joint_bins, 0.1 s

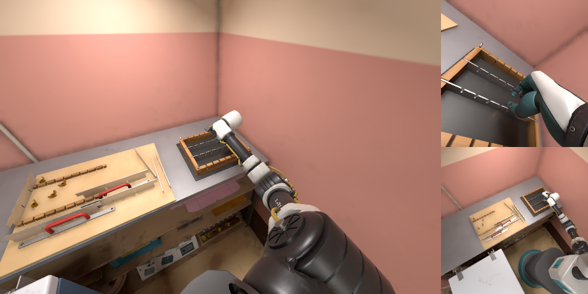R joints 27 43 83 27 -68 18, 552 -551 117, 11 -6 -99, 92 -38 12, 5, tips 15 32 124, 16 61 126, 7 43 75, -10 40 66, -21 39 60. Torso joints 358. Base. Head -45 38. Camera 66 -67 630, 53 -56 -64, -71 -70 2

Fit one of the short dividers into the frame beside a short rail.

128 128 128 128 128 128 16 128 127 128 128 130 128 128 128 128 128 128 128 128 128 128 128 128 128 128 128 128
